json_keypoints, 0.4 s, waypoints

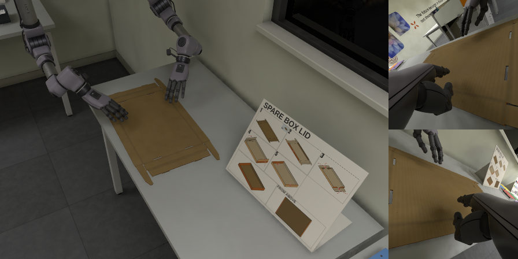R 399 -60 777, 6 8 -99, 70 71 10, 45, tips 24 76 100, 29 133 108, 5 140 114, -19 134 108, -43 116 93. L 390 268 777, 6 -8 -99, -69 71 -10, 44, tips 24 -76 100, 29 -130 110, 5 -139 114, -19 -133 108, -43 -115 93. Camera 1669 -353 1786, -66 37 -66, 49 87 0
{"right": {"points": [391.8, -69.4, 896.1, 375.8, -82.8, 773.4, 421.5, -36.3, 779.9], "thumb": [23.6, 75.7, 100.4], "index": [29.0, 132.6, 108.5], "middle": [5.0, 139.7, 113.8], "ring": [-18.9, 133.6, 108.4], "little": [-42.8, 115.6, 92.9]}, "left": {"points": [383.3, 278.1, 896.6, 368.0, 290.9, 774.1, 412.2, 245.4, 780.4], "thumb": [23.7, -76.0, 100.3], "index": [28.7, -130.2, 110.4], "middle": [5.0, -139.3, 113.9], "ring": [-18.9, -133.4, 108.2], "little": [-42.6, -115.1, 93.4]}}

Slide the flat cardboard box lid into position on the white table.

{"right": {"points": [401.8, -55.9, 871.2, 375.3, -83.8, 752.9, 420.7, -37.1, 749.7], "thumb": [23.9, 75.5, 100.7], "index": [29.4, 132.7, 108.5], "ring": [-18.6, 133.6, 108.6], "little": [-43.5, 117.4, 91.0]}, "left": {"points": [392.3, 263.8, 872.2, 366.9, 291.6, 753.8, 411.7, 245.4, 750.8], "thumb": [23.5, -75.2, 100.3], "index": [29.3, -132.7, 108.1], "middle": [5.0, -138.8, 113.7], "ring": [-18.5, -133.6, 108.1], "little": [-42.8, -116.5, 92.6]}}
